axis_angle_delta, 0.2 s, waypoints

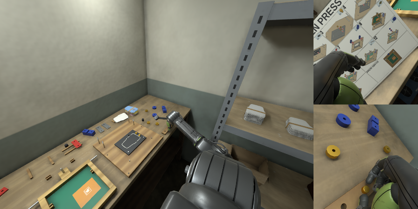R 379 -660 809, 3 -5 -100, 50 -86 6, 11, tips 17 29 107, 18 65 108, 6 44 74, -10 40 66, -21 39 60. L 330 357 969, -1 -1 -100, -91 42 0, 96, tips 15 12 123, 21 -106 124, 4 -106 125, -13 -107 122, -28 -104 102. Base. Head -54 31. Camera 72 -74 1418, 50 -69 -52, -81 -58 0

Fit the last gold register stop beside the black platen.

right position: 0.1 0.0 0.0; rotation: -0.81 0.57 0.14 0.1; gripper: 0.4; thumb: 0.0 0.5 0.0; index: 0.0 -0.5 0.0; middle: 0.0 0.0 0.0; ring: 0.0 0.0 -0.1; little: 0.0 0.0 0.0
left rotation: -0.90 0.44 0.03 0.1
base: 0.0 0.0 0.0
